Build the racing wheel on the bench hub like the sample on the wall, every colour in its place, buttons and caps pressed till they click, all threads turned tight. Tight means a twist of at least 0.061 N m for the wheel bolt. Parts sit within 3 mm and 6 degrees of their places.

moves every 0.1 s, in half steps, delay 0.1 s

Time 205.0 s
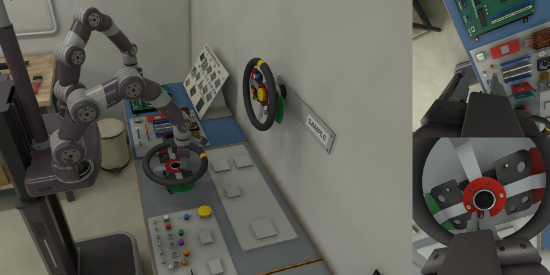C538 R482751521501600500484500599015e441641502 L416728634500600500597500474046e386619596

hold
hold
R497498497502546501485
R497498497502592501500
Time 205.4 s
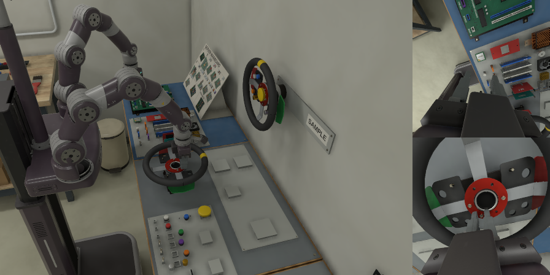C538 R482751521501600501490500600007e441641502 L416728634500600500597500474046e386619596

R499498497502614501500
R499498497501616503500
R499498497501614503500
R499498497499610502500
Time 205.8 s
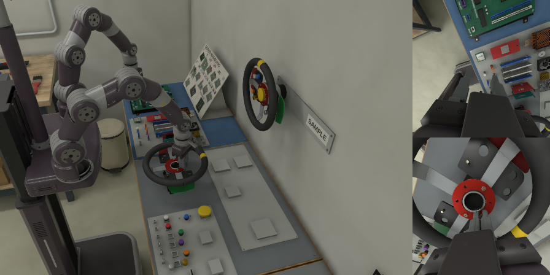C538 R482751521500600501559499581007e441641501 L416728634500600500597500474046e386619596

R499498497500584500500
R498498499500556500500
R498498499502542501500
R498498499502538501500
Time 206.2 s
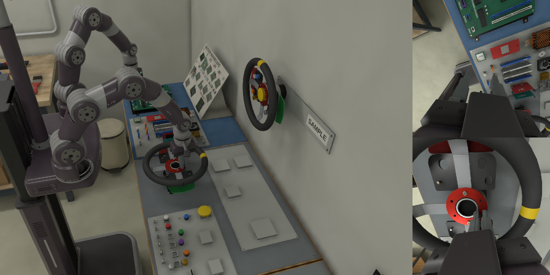C538 R482751521501600500594499534007e441641502 L416728634500600500597500474046e386619596

R499498497500538500500
R499498497500542500500
R499498497502568501500
R499498497502596501500
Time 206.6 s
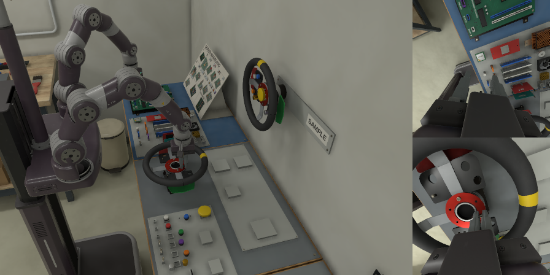C538 R482751521501600501600499499007e441641501 L416728634500600500597500474046e386619596

R499498497501612503500
R500498500501614503500
R500498500500614500500
R501498498500610500500
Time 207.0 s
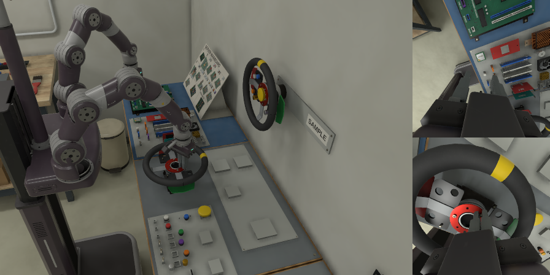C538 R482751521500600500568500427006e441641502 L416728634500600500597500474046e386619596

R501498498502586501500
R499498497500464500500
hold
hold
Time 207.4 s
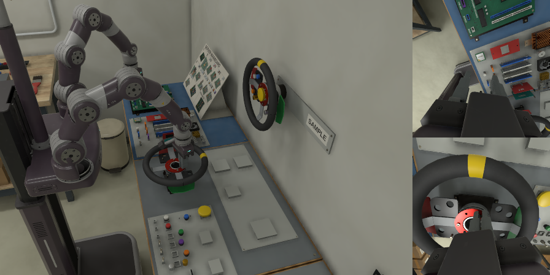C538 R482751521500600500565500424006e441641502 L416728634500600500597500474046e386619596

hold
hold
R497498497500502500514
hold
R497498497500500500500
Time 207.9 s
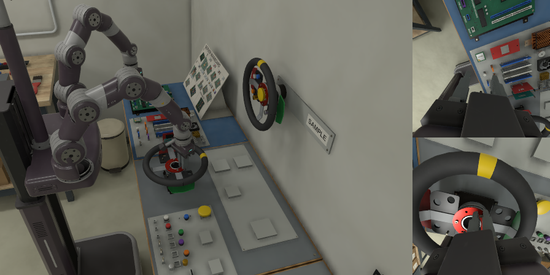C538 R482751521501600500565500424020e441641502 L416728634500600500597500474046e386619596

hold
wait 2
R499494497
R499484497
R496468488500494500500
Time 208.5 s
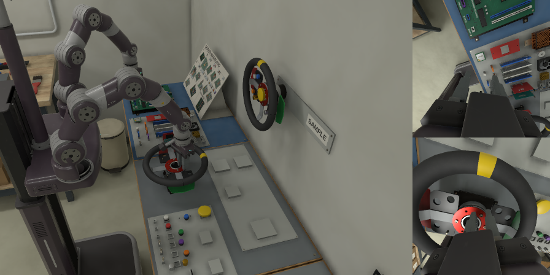C538 R482750521500600500565500424020e440640501 L416728634500600500597500474046e386619596

R492450471500484500500
R488444445500474500500
R479450414500462500500
R475466388500454500500
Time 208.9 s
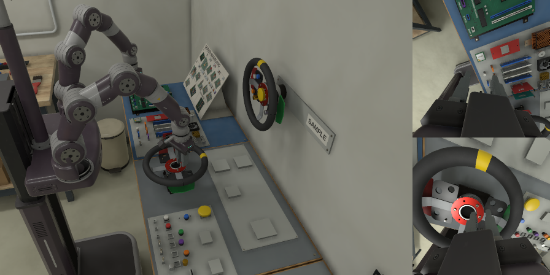C538 R480741513501600500575500434020e434632494 L416728634500600499597500474046e386619596

R471484371498452499500
R467498363498452499500
R468508362497452501500
R467518363497454501500
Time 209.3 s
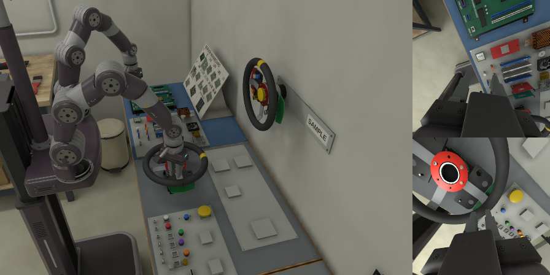C538 R474738487501600501593500463020e430627480 L416728634500600499597500474046e386619596

R469530366496454500500
R468542368496452498500
R466550372496452498500
R470556379496456500500
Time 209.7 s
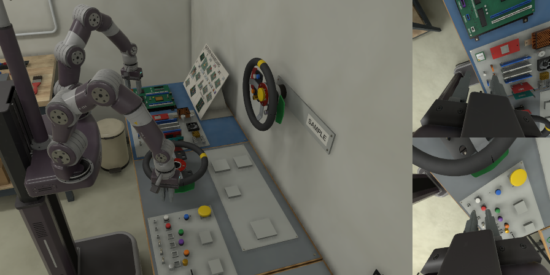C538 R467745461501600501600500496020e431630466 L416728634500600499597500474046e386619597

R472562394496460500500
R478562417497468501500
R485554446498480499500
R491542470496490498500
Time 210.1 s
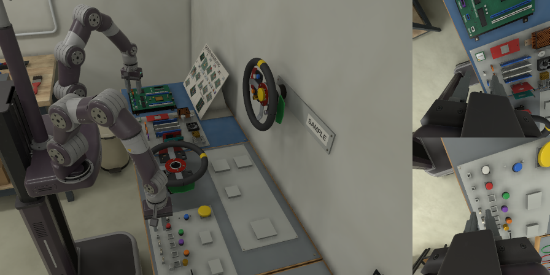C538 R463757441500600501598500522020e435639453 L416728634500600500597500474046e386619597

R495528487
R497514497498498499500
hold
R498500499
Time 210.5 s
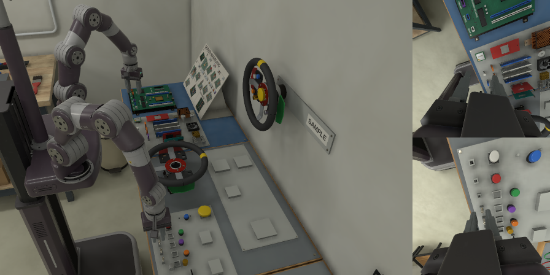C538 R462763439500600500597500525020e437642452 L416728634500600500597500474046e386619596

hold
hold
hold
hold
hold
R497498501
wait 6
R499504502
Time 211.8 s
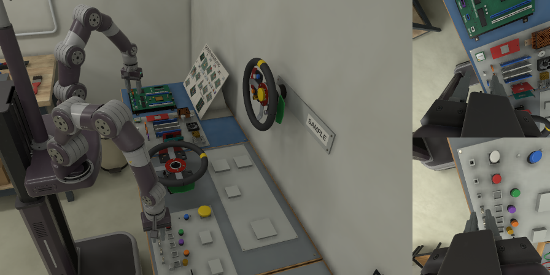C538 R462763439500600500597500525020e437642452 L416728634500600500597500474046e386619596

R501510503
R502516501
R500518500
R497514501
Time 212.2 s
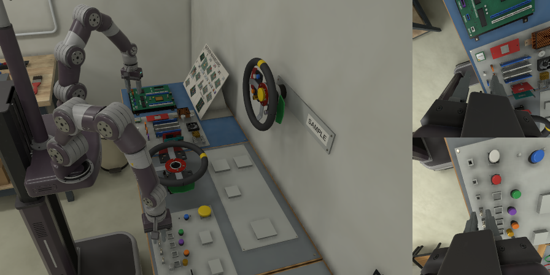C538 R463765439500600500597500525020e438644451 L416728634500600500597500474046e386619596

R498508499
hold
R498500499
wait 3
R498498499500500500480
hold
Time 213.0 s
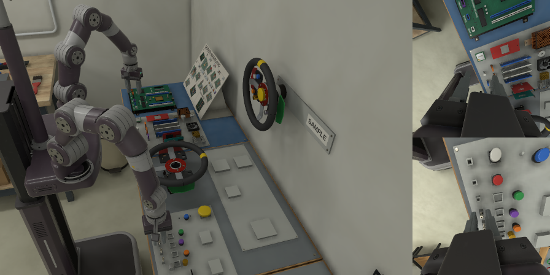C538 R463767439500600500597500525020e439646451 L416728634500600500597500474046e386619596

hold
hold
R499494502
R499482502
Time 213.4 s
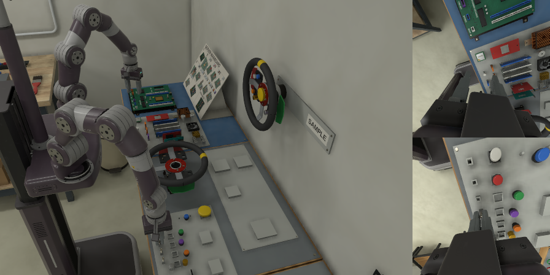C538 R463767439500600500597500525007e439645451 L416728634500600500597500474046e386619596

R499460502
R498432506
R498412521502492501500
R499402545502478501500
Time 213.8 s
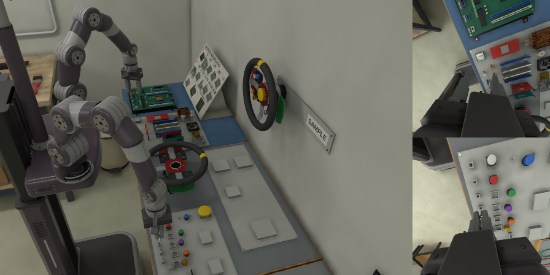C538 R463755441501600500596499527007e433636455 L416728634500600500597500474046e386619596

R498410573502458501500
R500424600500440500500
R501440617502430501500
R502452626502426501500
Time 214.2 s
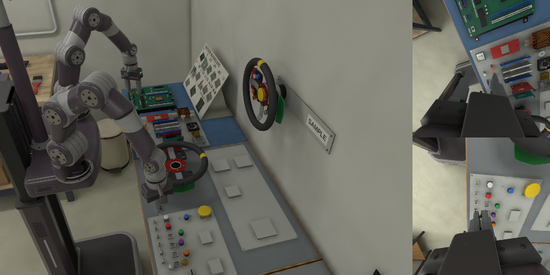C538 R463739460501600499579500561007e424625469 L416728634500600500597500474046e386619596

R501464630504426502500
R499474634504424502500
R499484634502424501500
R500494636502426501500
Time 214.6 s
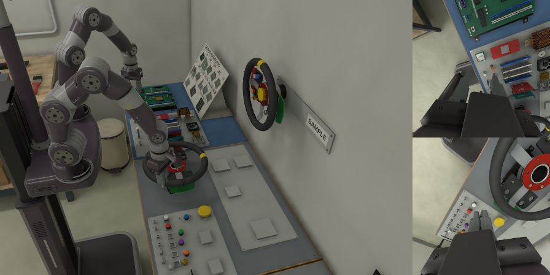C538 R464733483500600499543501590007e421622478 L416728634500600500597500474046e386619596

R500500636504426502500
R500504636504426502500
R498512625504434500500
R499526608504446500500
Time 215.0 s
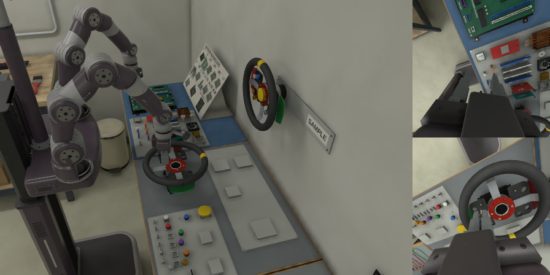C538 R465734514500600499487501599007e424625494 L416728634500600500597500474046e386619596

R498538579503464499500
R498546547502482501500
R500540522502492501500
R500528506
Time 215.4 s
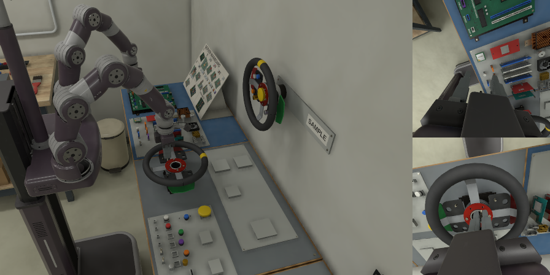C538 R465742526499600499470501595007e428631502 L416728634500600500597500474046e386619596

R498514499
hold
hold
hold
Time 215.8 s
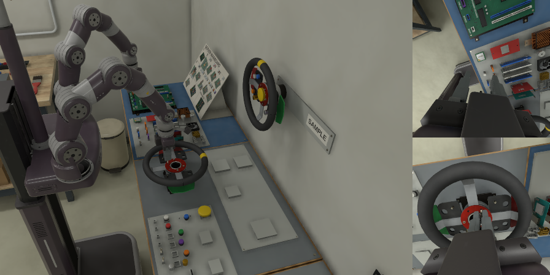C538 R465744526500600500469500595007e429632503 L416728634500600500597500474046e386619596

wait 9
R500500496
R498500495501500498500
R498502495
R499506497
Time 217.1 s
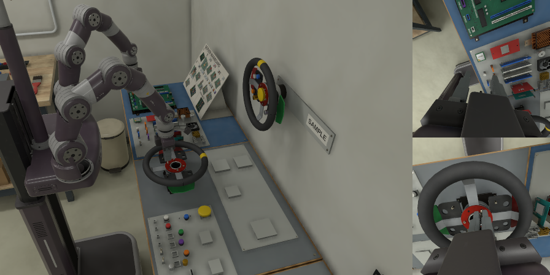C538 R465745525500600500469500595007e429632503 L416728634500600500597500474046e386619596

R499508497
R499510497
R499510497
R499498497
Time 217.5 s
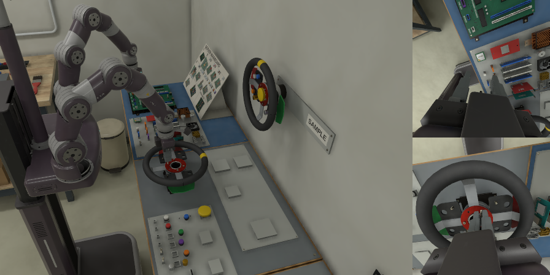C538 R465746526501600500469500595007e430633503 L416728634500600500597500474046e386619596

R497498497
hold
hold
hold
